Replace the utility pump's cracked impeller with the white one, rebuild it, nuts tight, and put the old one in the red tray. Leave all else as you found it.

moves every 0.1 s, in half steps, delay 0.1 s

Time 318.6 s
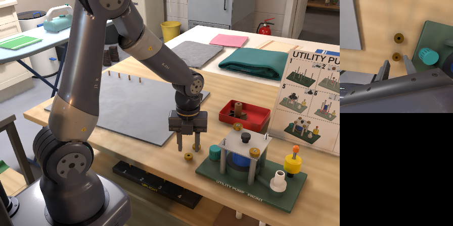C532 R509652442501600500599499489040e465528412

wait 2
R500520500
R501538499
R500540497
R499530499
R499516499
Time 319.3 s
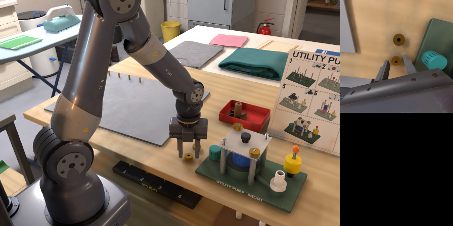C532 R509659442501600500599499489040e469530415

hold
hold
R499498499500498500460
hold
hold
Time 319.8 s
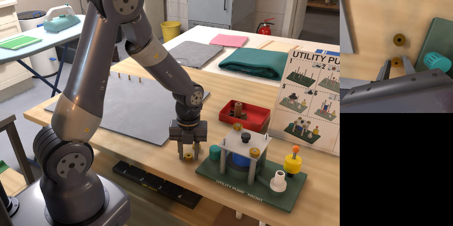C532 R509660442501600500599499490032e471531416

hold
hold
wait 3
R500482500500498500500
R503462500500490500500
R510436498500472500500
